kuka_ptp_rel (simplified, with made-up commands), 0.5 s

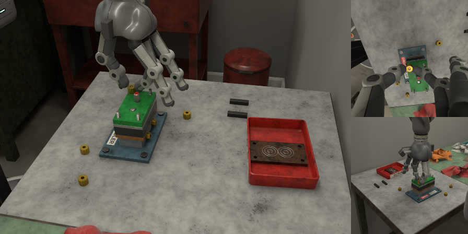R joints -1 23 8 126 -15 37 11, 479 64 108, 0 0 -100, 99 -10 0, 14, tips 0 -20 175, 30 102 174, 0 18 177, -30 97 175. Torso joints 771. Base. Camera 780 -533 512, -26 75 -60, 95 31 -3

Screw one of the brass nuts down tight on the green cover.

PTP_REL {A1 12.03, A2 1.81, A3 13.59, A4 0.11, A5 -10.85, A6 0.46, A7 -51.66}
GRIP(14.1)
SET_thumb({thumb_x 0.0, thumb_y 4.1, thumb_z 1.1})
SET_index({index_x 0.0, index_y 23.5, index_z -17.2})
SET_middle({middle_x 0.0, middle_y -2.3, middle_z 1.2})
SET_ring({ring_x 0.0, ring_y 27.2, ring_z -18.0})
